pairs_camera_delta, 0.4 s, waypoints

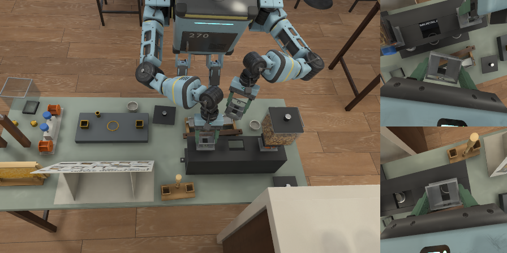R 67 56 1134, -6 78 62, -100 0 -9, 65. L 198 -83 1167, -22 75 62, -90 -40 16, 65. Base. Camera 1210, 8 -50 -86

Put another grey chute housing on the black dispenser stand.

R: position x=-1 y=+9 z=+15 rotation rx=-0.2 ry=-0.1 rz=+0.4 grip=-7 | L: position x=+0 y=+0 z=+0 rotation rx=-0.4 ry=-0.2 rz=+0.1 grip=-6 | base forward=+0 left=+0 turn_left=+0.0
